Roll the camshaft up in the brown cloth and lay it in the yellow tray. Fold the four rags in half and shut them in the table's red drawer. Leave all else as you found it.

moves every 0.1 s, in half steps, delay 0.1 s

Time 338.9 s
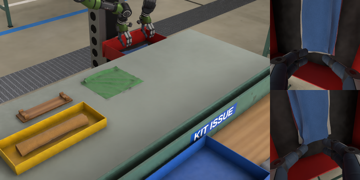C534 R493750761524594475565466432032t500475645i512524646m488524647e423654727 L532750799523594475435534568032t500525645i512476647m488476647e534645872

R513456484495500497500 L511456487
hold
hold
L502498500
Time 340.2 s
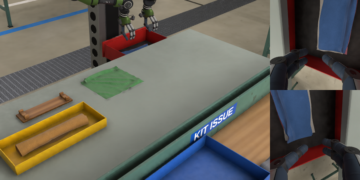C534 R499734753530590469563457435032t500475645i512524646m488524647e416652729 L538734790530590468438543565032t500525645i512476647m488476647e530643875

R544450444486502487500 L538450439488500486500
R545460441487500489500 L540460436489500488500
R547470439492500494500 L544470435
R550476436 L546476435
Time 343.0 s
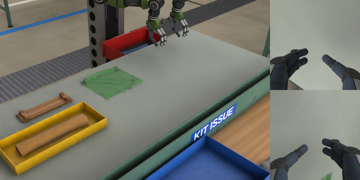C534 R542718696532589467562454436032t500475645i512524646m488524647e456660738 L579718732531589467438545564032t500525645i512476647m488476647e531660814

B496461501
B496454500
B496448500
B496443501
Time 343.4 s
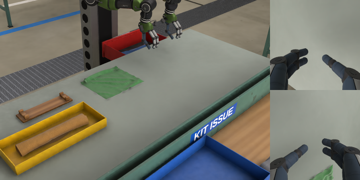C534 R529718685532589467562454436032t500475645i512524646m488524647e444660728 L567718721531589467438545564032t500525645i512476647m488476647e519660804

B495438501
B494434501
B494432501
B494430501
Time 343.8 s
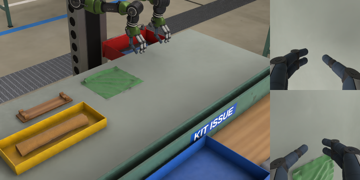C534 R510718669532589468562455436032t500475645i512524646m488524647e424660712 L547718705531589467438545564032t500525645i512476647m488476647e499660788

R498498500 B494429501
B494429501
B494431501
B494433501
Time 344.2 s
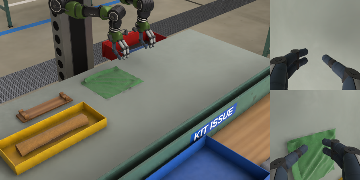C534 R487718650532589468562454436032t500475645i512524646m488524647e401660692 L524718686531589468438545564032t500525645i512476647m488476647e476660769

B495436501
B495440501
B495445501
B496450501
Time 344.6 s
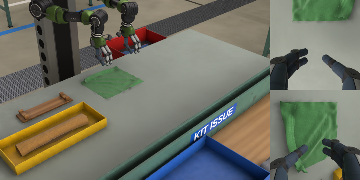C534 R466718632532589468562454436032t500475645i512524646m488524647e381660675 L503718669532589468438545564032t500525645i512476647m488476647e455660751

B497456501
B497463500
B497471500
B498479500
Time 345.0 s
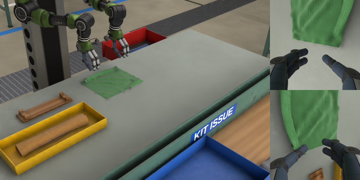C534 R452718620533589468562454437032t500475645i512524646m488524647e366660662 L489718656532589468438545564032t500525645i512476647m488476647e441660739

B499488501
hold
hold
hold
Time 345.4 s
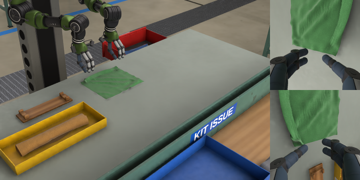C534 R447718616533589468563454437032t500475645i512524646m488524647e362660658 L484718652532589468438545564032t500525645i512476647m488476647e436660735

hold
hold
hold
hold
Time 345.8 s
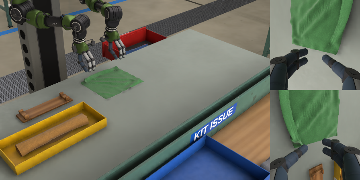C534 R448718617532589468563454437032t500475645i512524646m488524647e362660659 L485718653531589468437545564032t500525645i512476647m488476647e436660735

hold
hold
R508510492505500505500 L510510491505500505500
R515520484511502510500 L520522481511502510500
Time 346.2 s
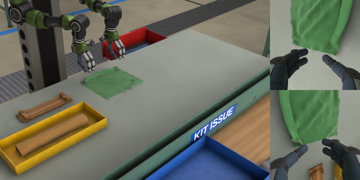C534 R448718616532589468563454437032t500475645i512524646m488524647e362660659 L484718653532589468437545564032t500525645i512476647m488476647e436660735

R521530475514502515500 L528530471513502513500
R523532474516504517500 L528532471516502515500
R521532477516504517500 L527532473516502517500
R520530479516504515500 L524530478516502517500
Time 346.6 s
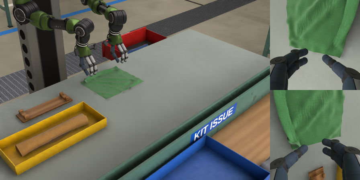C534 R450722614527592473565462434032t500475645i512524646m488524647e370659654 L488722650527592472436538566032t500525645i512476647m488476647e441659727

R516530482516502515500 L518530481516504515500
R513528485516502517500 L514528482516504515500
R511528487516502517500 L513528485518502514500
R509528488518502516500 L511528487518500516500
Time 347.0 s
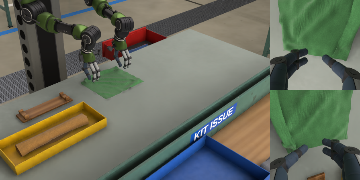C534 R453728610517597482566476429032t500475645i512524646m488524647e380656648 L492728646517597482434524571032t500525645i512476647m488476647e449656716

R508528490518500516500 L510528489518500516500
R506526492518500516500 L508526492518500516500
R506524492516500517500 L506524492516500517500
R505520495516500515500 L503520495516500515500
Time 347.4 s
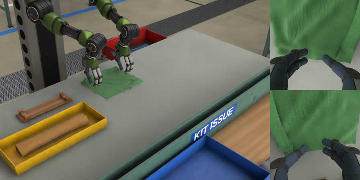C534 R455733608508599491568488427032t500475645i512524646m488524647e391651641 L493733644508599491433512573032t500525645i512476647m488476647e456651705

R501512498512500509500 L500512498511500512500
hold
R497500503502500501500 L499500502
hold
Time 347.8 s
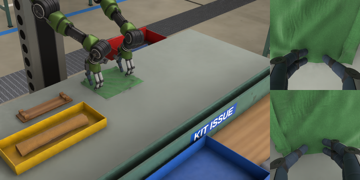C534 R456736607501600500568499427032t500475645i512524646m488524647e399646636 L494736643500600499432501573032t500525645i512476647m488476647e462645697

hold
hold
hold
hold
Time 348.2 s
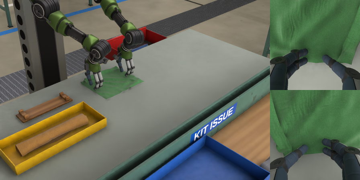C534 R455736608500600500568500427032t500475645i512524646m488524647e399646636 L494736643500600500432500573032t500525645i512476647m488476647e462645697

R498500500 L498500500
R498502500 L498502500
R498504500 L497504503
R499504502 L499504502
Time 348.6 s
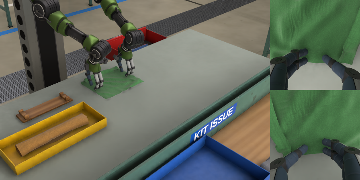C534 R455736608500600500568500427032t500475645i512524646m488524647e399646636 L494736643500600500432500573032t500525645i512476647m488476647e462645696

R499506502 L499504502
R499506502
hold
hold
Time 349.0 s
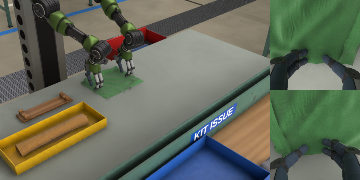C534 R456737608500600500568500427032t500475645i512524646m488524646e400645635 L494737643500600500432500573032t500525645i512476646m488476646e463644696

Rm500500501
Lt500500501m500499501
Ri500500501
hold
Rt500499501
hold
Rt500504500i500495500m500495500 Lt500495500i500505500m500505500
R497504503t500505500
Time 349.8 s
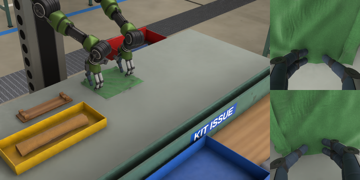C534 R456737607500600500568500427031t500475645i512524647m488523647e400645635 L494737643500600500432500573032t500525646i512476646m488476647e463644696

Rt500505500i500495500m500495500 L499502502t500495500m500505500
Rt500505500i500495500m500495500 Lt500495500i500505500m500505500
Rt500504500i500495500m500496500 Lt500495500m500504500
Rt500504500i500495500m500496500 Lt500495500i500505500m500504500
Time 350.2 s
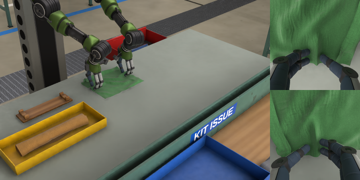C534 R456737608500600500568500427021t500480645i512519647m488518646e400645635 L494737643500600500432500573022t500520645i512481646m488481646e463644696

R497502503t500504500i500495500m500496500 Lt500496500i500505500m500504500
Rt500504500i500495500m500496500 Lt500496500i500505500m500504500
Rt500504500i500496500m500496500 Lt500496500i500505500m500504500
R496504501t500504500i500496500m500496500 L499502502t500496500i500505500m500504500
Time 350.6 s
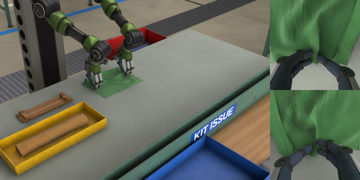C534 R456737608500600500568500427009t500486645i512512646m488512646e400645635 L494737643500600500432500573009t500513645i512487646m488487646e463644696

Rt500504500i500496500m500496500 Lt500496500i500504500m500504500
Ri500496500m500496500 Lt500496500i500504500m500504500
Rt500504501i500496501m500496501 Li500504500m500504500
Ri500496500 L498504500t500496500i500505500m500504500
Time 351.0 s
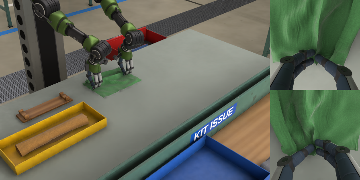C534 R456737608500600500568500427001t500490645i512508646m488508646e400645635 L494737643500600500432500573000t500508645i512492646m488491646e463644696

Rt500504500i500495500m500496500 Lt500496500i500505500m500505500
R499504502t500499500i500494500m500494500 L499504502t500501500i500506500m500505500
Rt500507497i500494498m500495498 L499504502t500500499i500506499m500506499
Rt500520490i500485492m500486493 Lt500486494i500510495m500510495
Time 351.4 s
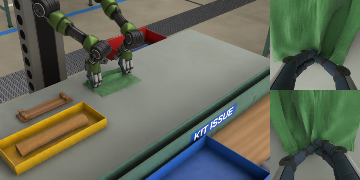C534 R456736607500600500568500427000t500491646i512505648m488505647e400645635 L494737643500600499432500573000t500509646i512495648m488493647e463644696

Rt500531481i500477486m500478487 L497502505t500474486i500518490m500518490
Rt500533478i500475484m500475485 Lt500466477i500525484m500525485
Rt500531479i500476485 Lt500467478
L499502502t500469479
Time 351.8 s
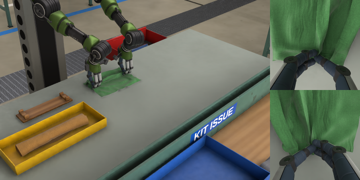C534 R456737608500600500568500427000t500494645i512502646m488503646e400645635 L494737643500600500432500573000t500507645i512497647m488495646e462645696

Li500524485
hold
hold
R497504503
L499502502
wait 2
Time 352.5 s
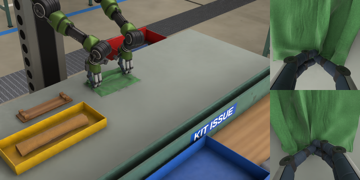C534 R456737608500600500568500427000t500494644i512502646m488503646e400645635 L494737643500600499432500573000t500506644i512497646m488495646e463644696

hold
L499504502
hold
L499502502
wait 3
R497500503497500497500 L499498502497500497500
R495494505493500496500 L497492503494500493500
R495486505490500492500 L495484503491500490500
R495478505489500490500 L495478503491500488500
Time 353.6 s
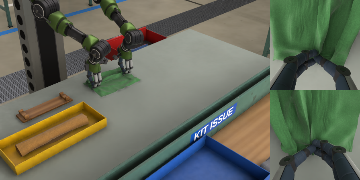C534 R456737608502600498568497427000t500494644i512502646m488503646e398646636 L494736643502600498432503573000t500506644i512497646m488495646e461646698

R493474506487500487500 L495474503486500485500
R493470506482500484500 L495470503484500483500
R493468506479500482500 L493466506479500482500
R495464505479500480500 L493462506479500480500
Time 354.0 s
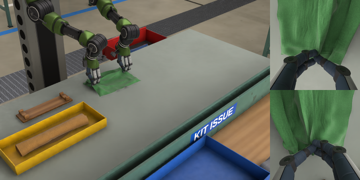C534 R455733608508599491568488427000t500494644i512502646m488503646e390652642 L494733643509599491433512573000t500506645i512497646m488495646e456651705

R493460506479500480500 L494460508479500480500
R494458508479500480500 L495458505479500480500
R494456508479500480500 L494458508479500480500
R493456506479500480500 L493456506479500480500
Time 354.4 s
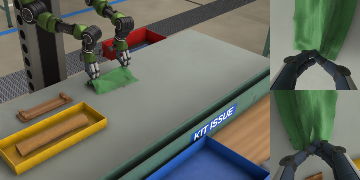C534 R455726609520595478565470430000t500494644i512502646m488503646e380656648 L493726644521595478435530570000t500506645i512497646m488495646e448656716

R493456506479500480500 L492456508479500482500
R492456508481500482500 L492456508482500484500
R490454509482498484500 L490456511482498484500
R488454511484498485500 L488454511484498483500
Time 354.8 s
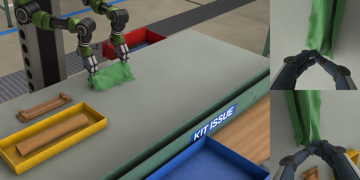C534 R454719609529590469562457434000t500494644i512502646m488503646e371659654 L492719644529590469438543566000t500506645i512497646m488495646e443659724

R488452511484498485500 L487452513484498483500
R487452513484500485500 L485450514484498485500
R487450513484500485500 L483450514484500485500
R483450514484500485500 L483450516484500485500
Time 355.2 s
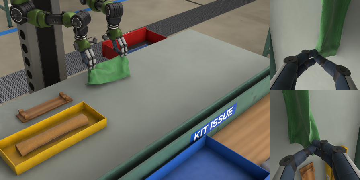C534 R452711611538584460557445439000t500494644i512502645m488503646e364660658 L490710646538583460443555561000t500506645i512497646m488495646e438660732

R483448514484498483500 L482450519484500485500
R483450516484498485500 L482450519484498485500
R488464511 L485464514
hold
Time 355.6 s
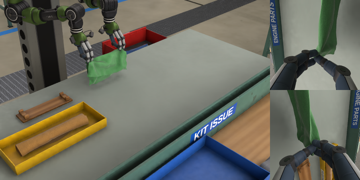C534 R450703613544577454553436444000t500494644i512502645m488503646e356660661 L488703649544577454447564556000t500506645i512498646m488495646e433660740

R499494502497500497500 L499492502497500497500m500523486
L500498500
R498500500
hold
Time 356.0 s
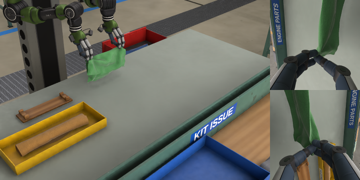C534 R450701613546575452552433446000t500494644i512502645m488503646e354660662 L487701649547575452448567554000t500506645i512498646m488496646e432660743

hold
hold
hold
hold
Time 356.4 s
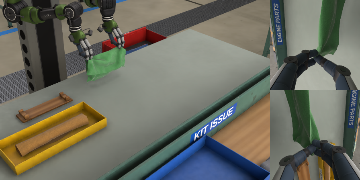C534 R450701614546574452552433446000t500494644i512502645m488503646e353660662 L487700649547574452449567554000t500506645i512498646m488496646e432660743

hold
hold
hold
hold
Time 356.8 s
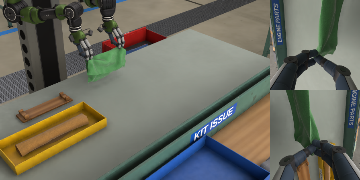C534 R450701613546574452552433446000t500494644i512502645m488503646e353660662 L487701649547574452449567554000t500506645i512498646m488496646e432660743

hold
hold
hold
hold
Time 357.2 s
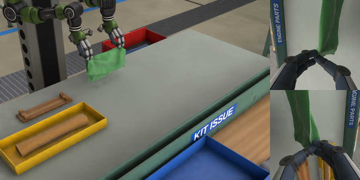C534 R450701613546574452552433446000t500494644i512502645m488503646e353660662 L487701649547574452449567554000t500506645i512498646m488496646e432660743

hold
hold
hold
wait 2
B500504500
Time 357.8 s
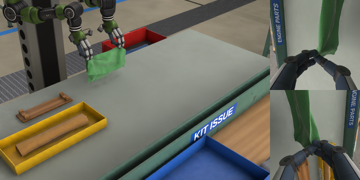C534 R450701613546574452552433446000t500494644i512502645m488503646e353660662 L487701649547574452449567554000t500506645i512498646m488496646e432660743

B500511500
B500520500
B499527501
B499534501
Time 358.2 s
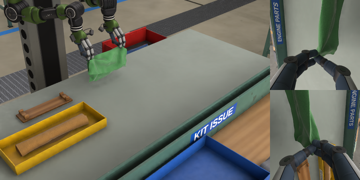C534 R452701616547574452551433446000t500494644i512502645m488503646e356660665 L489700651547574453449567554000t500506645i512498646m488496646e435660746

B499541501
B499547500
B498552501
B498557501
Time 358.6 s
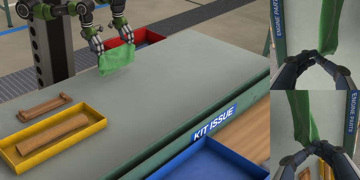C534 R464701629546574452552433446000t500494644i512502645m488503646e368660677 L501700664547574452448567554000t500506645i512498646m488496646e446660758

B498561501
B499565501
B499568502
B498570502
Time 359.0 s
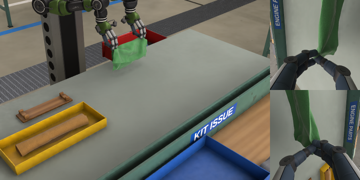C534 R481701647547574452552433446000t500494644i512502645m488503646e385660696 L519700683547574453448567554000t500506645i512498646m488496646e463660777

B498571501
B498571501
B498570501
B498568501
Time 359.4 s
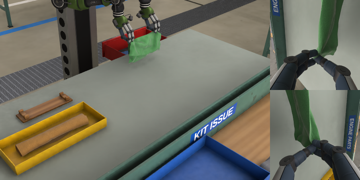C534 R503701670547574452552433447000t500494644i512502645m488503646e406660717 L540701706547574453448567553000t500506645i512498646m488496646e484660799

B499566501
B499563501
B498560501
B498555501
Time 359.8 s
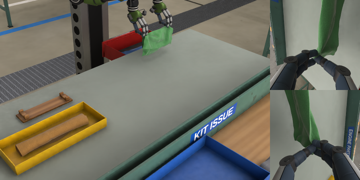C534 R522701691547574452552433447000t500494644i512502645m488503646e425660738 L559701727547574453448567553000t500506645i512498646m488496646e503660820

B499549501
B499543501
B499537501
B499530501
